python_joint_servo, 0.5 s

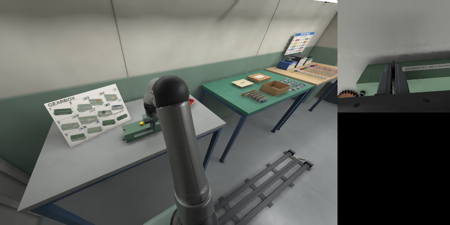R joints 3 28 -2 100 1 52 -6, 557 -44 77, 0 0 -100, 0 100 0, 4. Torso joints 487. Base. Camera 10 112 651, 70 -35 -62, -45 -90 0
arm.servo_j([0.058, 0.494, -0.037, 1.748, 0.026, 0.902, -0.105])
arm.gripper.move(0.004)
torso.move(0.487)
base.move(0.000, 0.000, 0.000)

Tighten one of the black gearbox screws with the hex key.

arm.servo_j([0.020, 0.449, 0.015, 1.633, -0.004, 1.057, -0.195])
arm.gripper.move(0.000)
